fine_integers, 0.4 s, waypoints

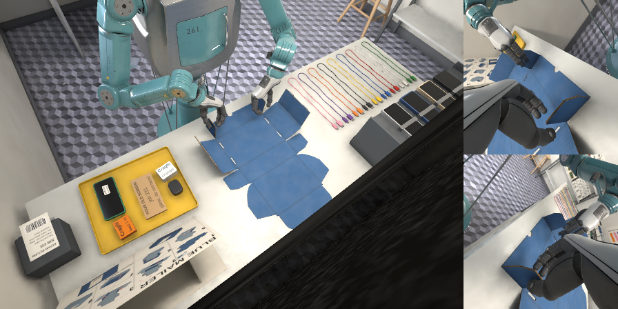R 382 -104 58, 33 -10 -94, 6 99 -9, 17, tips 16 29 124, 21 63 125, 4 61 125. L 417 101 57, 26 14 -96, -4 99 13, 30, tips 15 -25 124, 21 -69 126, 4 -70 125. Base. Camera 892 -429 890, -38 32 -87, 56 83 6
38201,-10448,5835,648,27969,-1339,1739,1555,2943,12411,2128,6296,12524,444,6068,12527,41733,10134,5729,-385,28732,1960,2970,1541,-2452,12400,2074,-6880,12567,431,-6963,12500,0,0,0

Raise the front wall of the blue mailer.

38357,-11169,5968,283,27892,-1824,479,1464,3543,12412,2128,5561,12529,445,5271,12534,46606,1595,3853,-183,30132,1648,2941,1597,-2538,12393,2076,-6889,12570,433,-6968,12497,-1,-1,0
